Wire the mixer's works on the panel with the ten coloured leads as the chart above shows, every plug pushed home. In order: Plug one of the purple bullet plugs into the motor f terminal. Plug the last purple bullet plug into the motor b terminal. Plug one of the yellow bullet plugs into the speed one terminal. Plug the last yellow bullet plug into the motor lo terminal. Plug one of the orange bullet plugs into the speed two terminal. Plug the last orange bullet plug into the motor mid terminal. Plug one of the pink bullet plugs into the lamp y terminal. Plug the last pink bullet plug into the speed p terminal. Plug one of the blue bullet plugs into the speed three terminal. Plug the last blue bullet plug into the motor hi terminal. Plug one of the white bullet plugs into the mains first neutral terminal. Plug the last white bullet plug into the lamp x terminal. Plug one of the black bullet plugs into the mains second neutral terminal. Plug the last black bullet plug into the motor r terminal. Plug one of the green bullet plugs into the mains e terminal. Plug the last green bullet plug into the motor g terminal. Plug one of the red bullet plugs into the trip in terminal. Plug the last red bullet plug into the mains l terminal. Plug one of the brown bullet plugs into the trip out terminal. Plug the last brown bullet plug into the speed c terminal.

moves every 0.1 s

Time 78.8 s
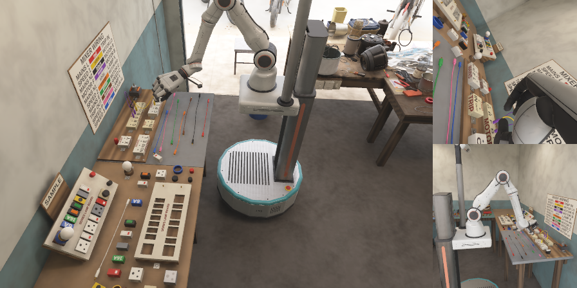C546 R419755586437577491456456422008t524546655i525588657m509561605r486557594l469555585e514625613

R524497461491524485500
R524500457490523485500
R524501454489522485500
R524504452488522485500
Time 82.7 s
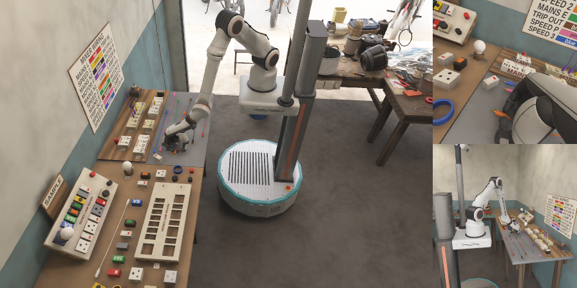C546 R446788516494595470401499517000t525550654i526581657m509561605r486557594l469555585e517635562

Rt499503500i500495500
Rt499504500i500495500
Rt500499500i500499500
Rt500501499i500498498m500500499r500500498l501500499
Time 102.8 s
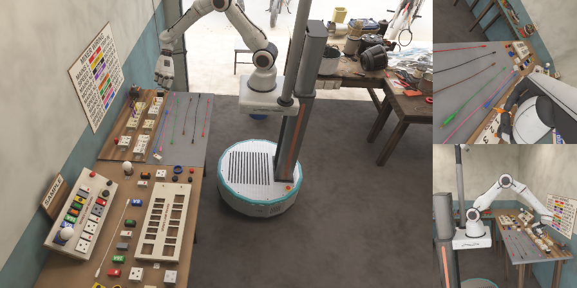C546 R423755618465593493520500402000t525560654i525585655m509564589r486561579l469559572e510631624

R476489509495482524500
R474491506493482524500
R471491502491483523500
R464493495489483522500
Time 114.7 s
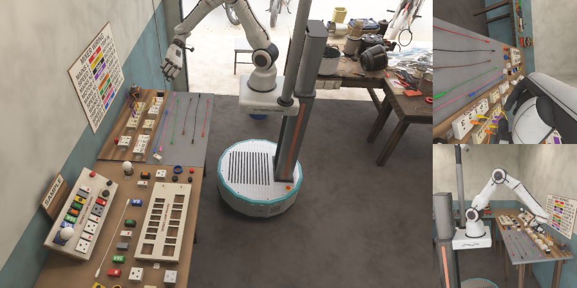C546 R426740624435574481529501404008t524546655i525588656m509562605r486557594l470555585e522623628

R502501492
R502503482
R502506466
R504508452499500500500
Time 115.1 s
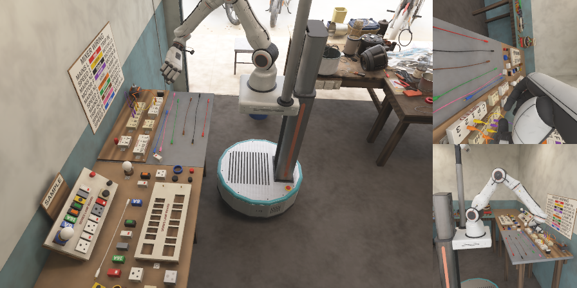C546 R426742619435574481529501404008t524546655i525588656m509562605r486557594l470555585e522622625

R505510445495505498500
R504511443489511496500
R504511443485517494500
R504511445483521492500
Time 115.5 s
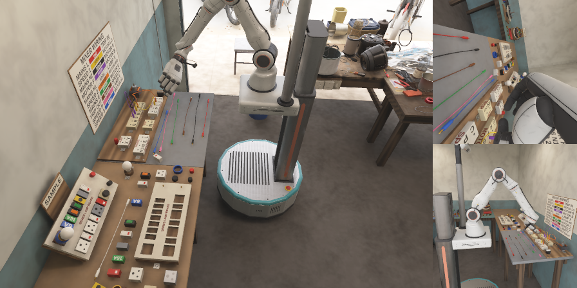C546 R427747591437576481513487402008t524546655i525588656m509562605r486557594l470555585e521621617

R504511449484523491500
R504511454485524490500
R504509459487524490500
R503509463488524491500
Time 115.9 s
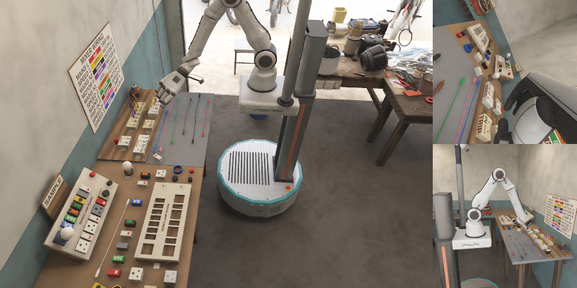C546 R428753571444582486475467409008t524546655i525588656m509562605r486557594l470555585e520620607

R502508466490523491500
R502508469491522491500
R503508470491522491500
R503508472491522491500
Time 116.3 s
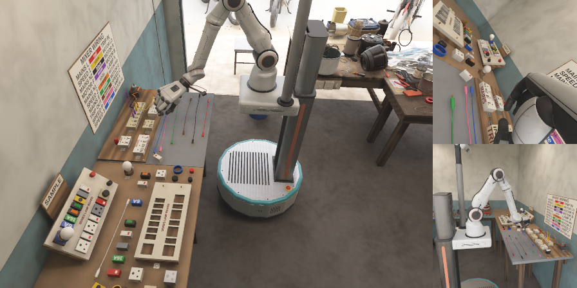C546 R429757556453588492441462429008t524546655i525588656m509562605r486557594l470555585e521620596

R502508474491522491500
R502508476491523491500
R502508477490523490500
R502508478489523490500
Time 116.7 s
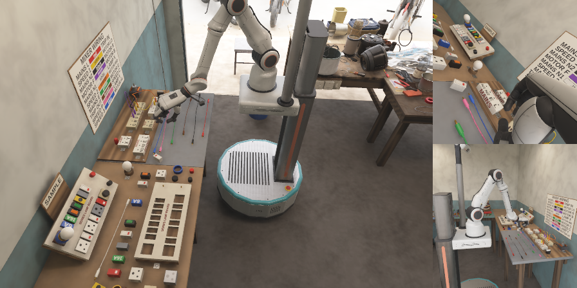C546 R431762545465593492416465459008t524546655i525588656m509562605r486557594l470555585e522621585

R502508479488524490500
R502509480488525490500
R502509482487525490500
R502509484486524490500
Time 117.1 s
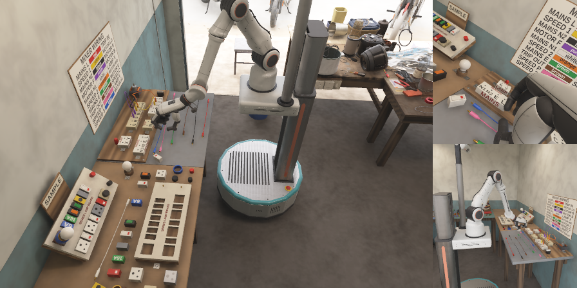C546 R432766535476596484403476499008t524546655i525588656m509562605r486557594l470555585e522624576

R502510485487522490500
R502511487489519491500
R501513489493512495500
R501515492
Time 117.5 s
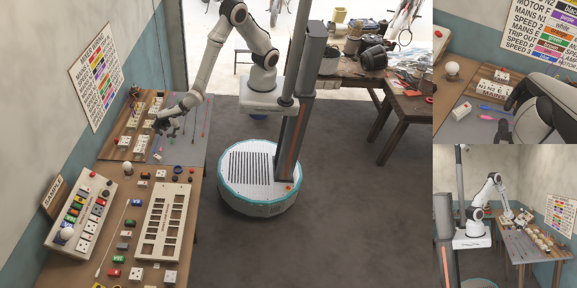C546 R432771528483595473405491529008t524546655i525588656m509562605r486557594l470555585e520627571

R501511495
hold
hold
hold
hold
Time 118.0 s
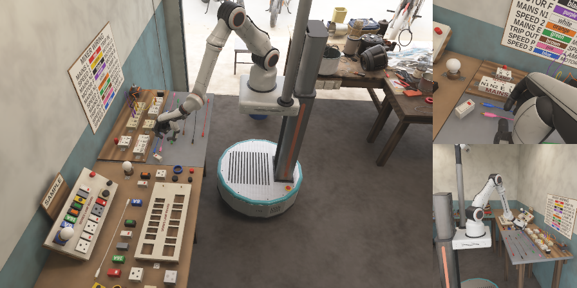C546 R432774527482595473405491530008t524546655i525588656m509562605r486557594l470555585e519629569

hold
R501499502
hold
hold
R495506496
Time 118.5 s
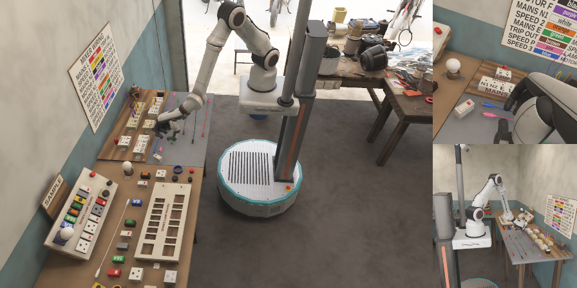C546 R432775527482595473405491530008t524546655i525588656m509562605r486557594l470555585e519629569

R489514491
R486522488
R486525489
R491523493
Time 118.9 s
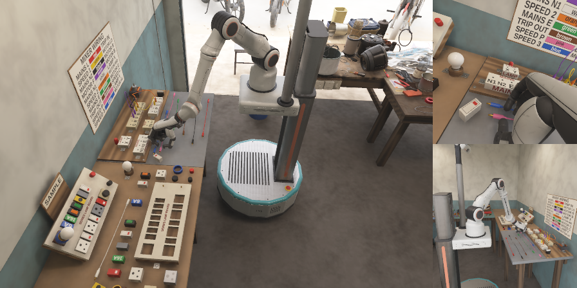C546 R426785522483595473405491529008t524546655i525588656m509562605r486557594l470555585e512638564

R497516498
R501507500
R501503501500501500500
hold
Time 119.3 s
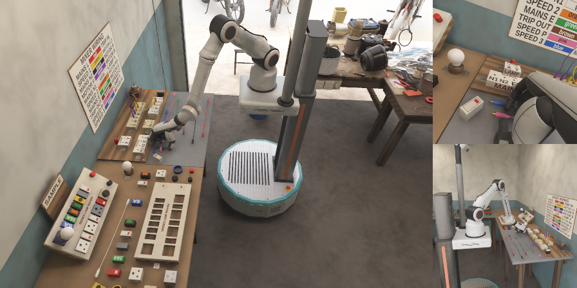C546 R425787521483595473405491530007t525546654i525588656m509562605r486557594l470555585e510641562

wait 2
R501501501t499499502
hold
R501500500
hold
R501501501t499498502
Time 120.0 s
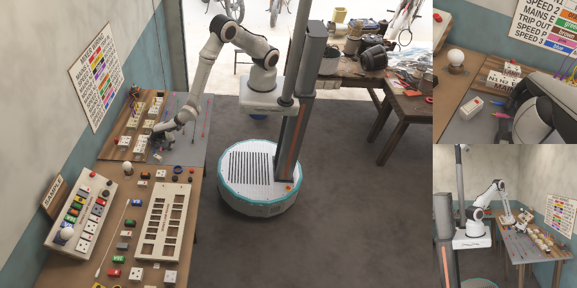C546 R425787521483595473405491530007t524546654i525588656m509562605r486557594l470555585e510641562

hold
Rt500502501i500497500
Rt500505500i500495500
hold
Rt500504500i500495500
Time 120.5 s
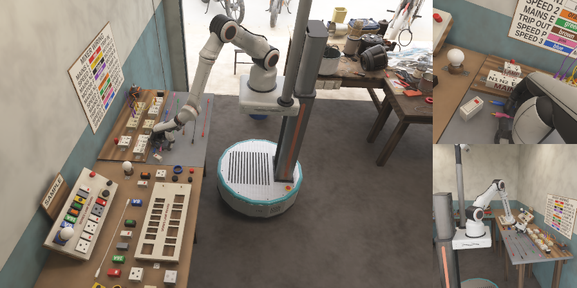C546 R425787521483595473405491530002t525550655i525584657m509562605r486557594l470555585e510641562

Ri501495500
Rt500502500i501495500
Rt500503500i501495500
Rt499503500i500495500
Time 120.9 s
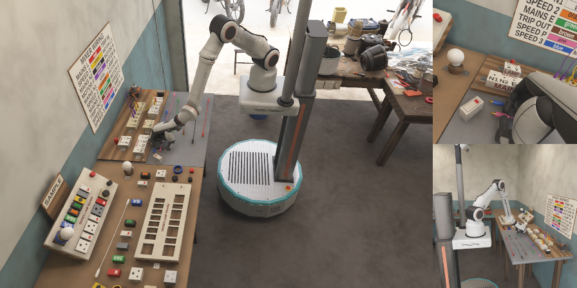C546 R425787521483595473405491530000t525552654i526579657m509562605r486557594l470555585e510641562

Rt499500500i500498499m500500499
Rt500502498i500497497m500500496r500501497l500501497
Rt500503498i501497497m500499495r500500496l501501496
R501498501t500505498i501496498m500500495r500500496
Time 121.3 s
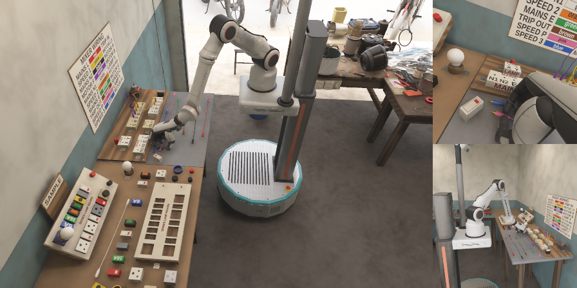C546 R425787521483595473405491530000t525552654i526578656m509562602r486558591l470556582e510641562

R501495500m500500495r500500496l501501496
R501493500t500503499i500497499m500500496r500500496
R501491501t500502499i500498499m500500496r500500496l500501497
R501488501m500501497r499501497l500501497
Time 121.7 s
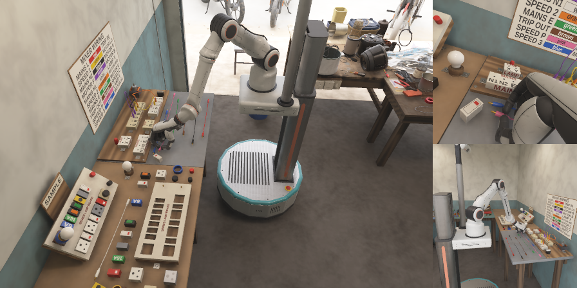C546 R425786521483595473405491530000t525553654i526578656m509561597r486557587l470557578e511640563

R501485501l500500499
R502484501m500501500
R501484501
R501490500
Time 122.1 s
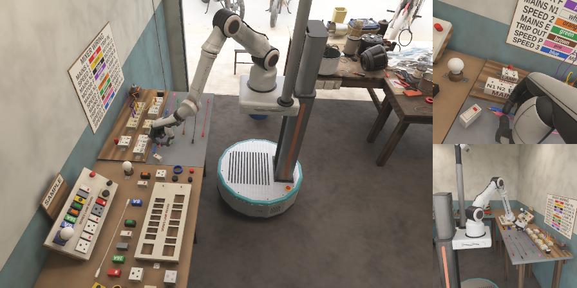C546 R426779521482595473405491530000t525553654i526578656m509563595r486558585l469557577e514635565

hold
hold
Rm500499501r500501501l501500501
R501497501i500497499
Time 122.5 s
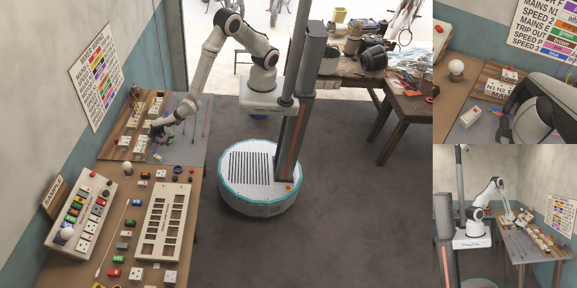C546 R426778521483595473405491530000t525553654i526578656m509562596r486558585l470557577e515635565

R503489502t501505498i501495498m500500499r500501499l501500500
R508478504t501506497i501494497m500501497r500501497l500501497
R521466508503500499500m500501496r500501496
R532459513507500497500t500508497i501493497m500501496r500501496l500501497
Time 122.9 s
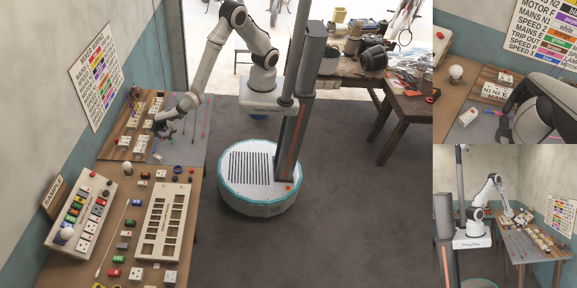C546 R432767524483596476405491530000t525553654i526578656m509563592r486559583l469559575e521628568

R538461514510501496500t500509496i501492496m500501497l500501497
R540466515511501495500t501510495i502490495m500501498r499502498
R540471514513500494500t501512494i502489494r499502498
R540473514516500492500t501513494i502488493m500500499
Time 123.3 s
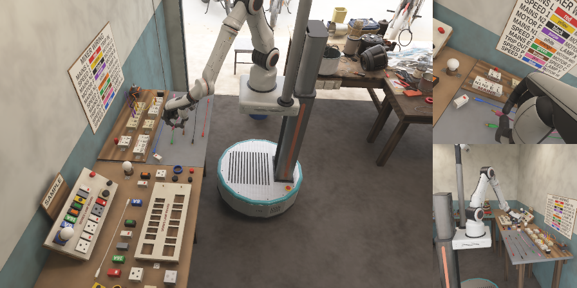C546 R446754530487599490405491530000t525553654i526577657m509564590r485561580l469559572e537616576

R541475514519500491500t501515493i503487493
R539477513524497490500
R537478512528494489500i503486492
R528484509529491489500
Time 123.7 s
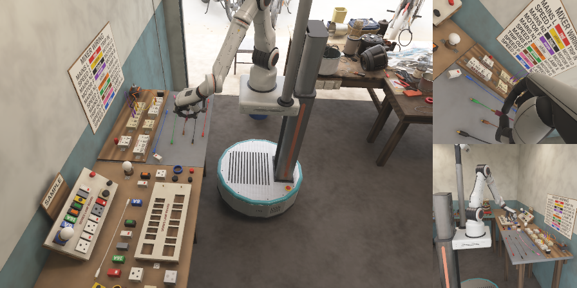C546 R464744537498598522403493524000t525554654i528578657m509564589r485561580l469560572e547613578

R517490508529488490500
R506497509528486492500
R497502511527484495500
R487507516525481498500
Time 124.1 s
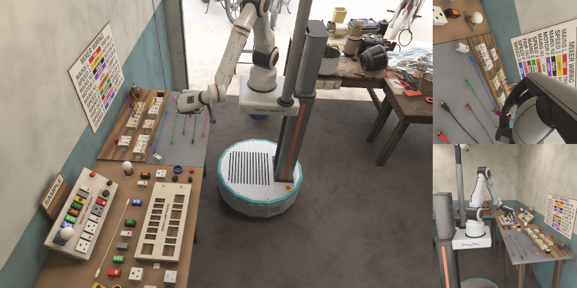C546 R466741543497577564400498498000t525554654i527578657m509564589r485561580l469560572e544617569

R478511522522479500500
R469514530516478501500
R463516536511477502500
R464515538505480502500
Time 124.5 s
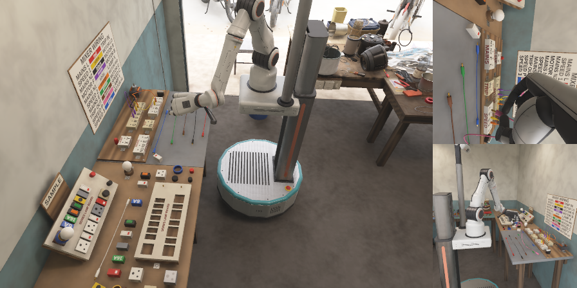C546 R451747557473560575406501466000t525554654i527578657m509564589r485561580l469560572e538620567

R465515537501482501500
R466514536499484501500
R466513536498485501500
R465513537498486501500
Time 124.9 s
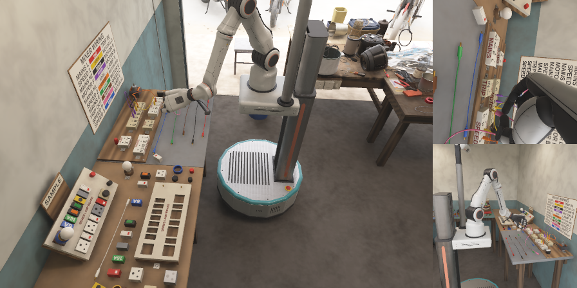C546 R434753572457559568416501446000t525554655i527578657m509564589r485561580l469560572e530620576

R464513538498487501500
R463514539498487501500
R461514542498488500500
R460514544499490500500
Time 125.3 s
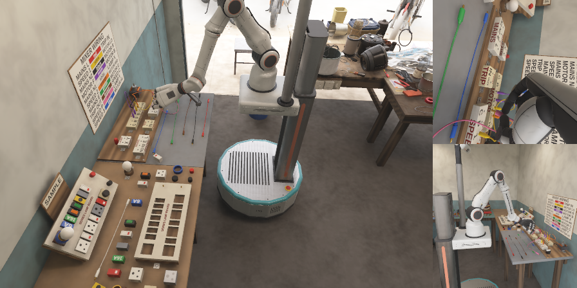C546 R416759589446559560427501432000t525554655i527578657m509564589r485561580l469560572e519623587

R463515540499494501500
R469517533498497501500
R480517522
R491516512
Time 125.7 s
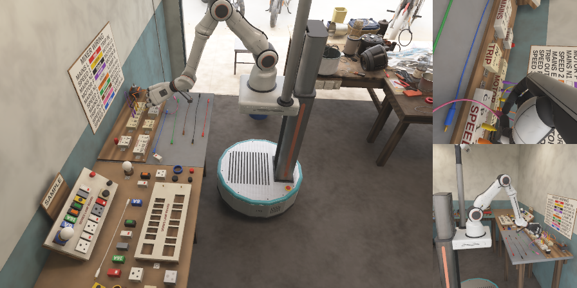C546 R404767601443560557430501429000t525554654i527578657m509564589r485561580l469560572e507630595

R498509504
Rt501513494i501486493m500500499
Rt501508496i501490495
Rt501507497i501492496
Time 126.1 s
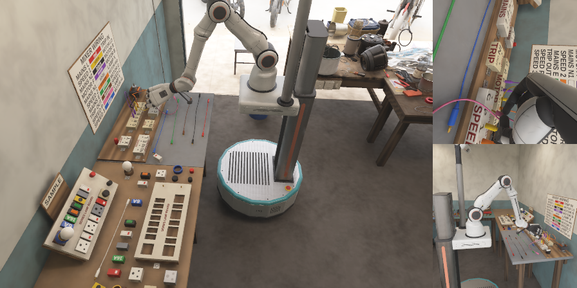C546 R404768601443560557430500429000t524554655i526577657m509564589r485561580l469560572e505632596

hold
hold
R501502500
R501504499
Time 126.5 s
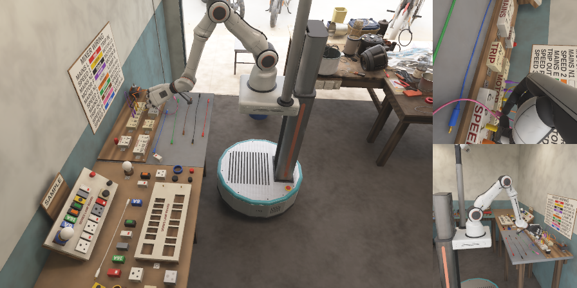C546 R404769601443560557430500429000t525553655i526577657m509564588r485561580l469560572e505633596

R501503501
R501501504
R502499507500500500500
R502499509
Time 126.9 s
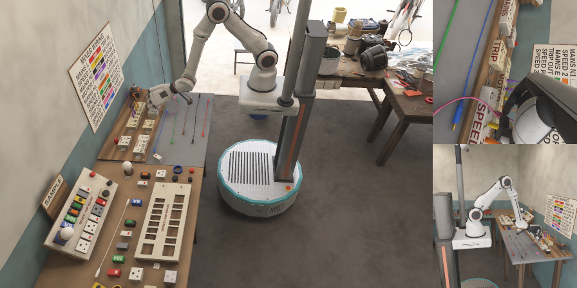C546 R404770603443560557430500429000t525553655i526577657m509564588r485561580l469560572e504634596

R502499508
R502499507
hold
hold
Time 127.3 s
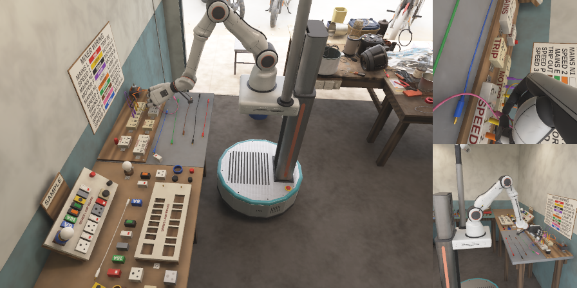C546 R405770605443560557430500429000t525554655i526577657m509564588r485561580l469560572e504633598

R500499498t501509496i502490495
R499498495t501510495i502489494
R498497494i502490495
R498496495t501508496i502492496
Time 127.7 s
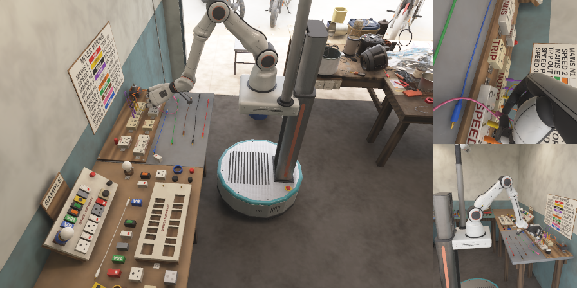C546 R404769603443560557429500429000t525553655i526577657m509564588r485561580l469560572e504633597

R499497497
hold
hold
hold
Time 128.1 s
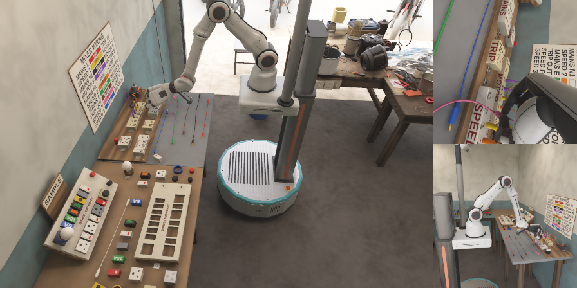C546 R403769602443560557430500429000t525553655i527577657m509564588r485561580l469560572e504633596

hold
R505493501
R509488501
R516484502
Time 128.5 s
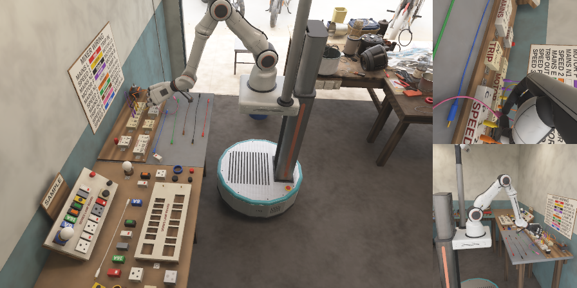C546 R406765603443560557430500429000t525553655i527577657m509564588r485561580l469560572e507631596

R521483502
R523484502
R520489502t500509496i501491495
R514494502t501511495i502489494
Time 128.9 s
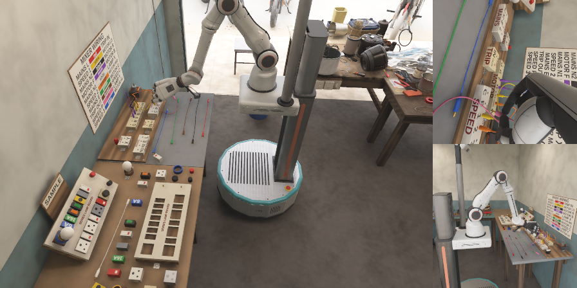C546 R415760603443560556430500429000t525553655i527577657m509564588r485561580l469560572e514624597

R508497502t501512494i502488493
R504499501t501511495i502489494
Rt500507497i500492496
hold
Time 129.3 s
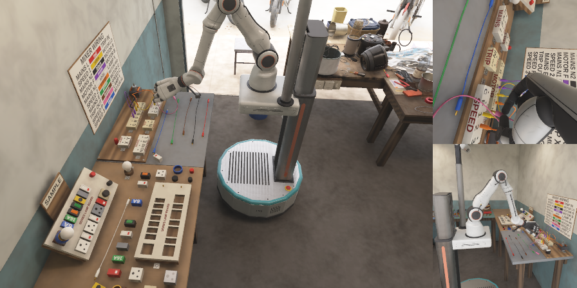C546 R416760603443560557430500429000t525553655i527577658m509564588r485561580l469560572e516623597

hold
Rt501508496
hold
hold
